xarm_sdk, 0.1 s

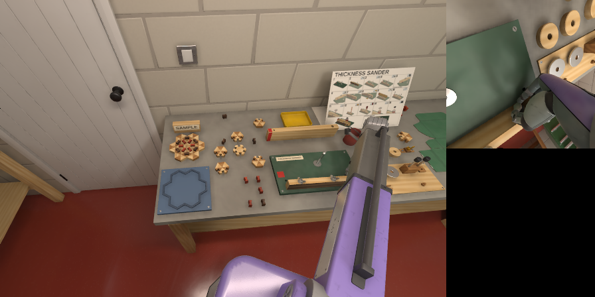R 636 -171 46, -74 33 -59, 28 -64 -71, 3, tips 15 32 122, 15 64 122, 7 36 86, -9 31 78, -18 32 70. Base. Camera 27 195 831, 57 20 -80, 33 -94 0
arm.set_servo_cartesian([636.2, -171.0, 45.6, -129.5, 22.3, 48.7])
arm.set_gripper_position(32)
arm.move_thumb(15.3, 31.5, 122.0)
arm.move_index(15.5, 64.0, 122.4)
arm.move_middle(6.6, 36.0, 86.3)
arm.move_ring(-8.9, 31.2, 78.4)
arm.move_little(-18.3, 32.0, 70.5)
base.move(0.0, 0.0, 0.0)

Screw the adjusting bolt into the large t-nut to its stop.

arm.set_servo_cartesian([635.9, -170.7, 45.8, -129.5, 22.3, 48.6])
arm.set_gripper_position(0)
arm.move_thumb(15.3, 37.5, 120.0)
arm.move_index(16.5, 56.9, 121.4)
arm.move_middle(6.6, 35.0, 84.3)
arm.move_ring(-8.9, 30.2, 75.4)
arm.move_little(-17.3, 32.0, 68.5)
base.move(-0.1, 0.0, 0.0)
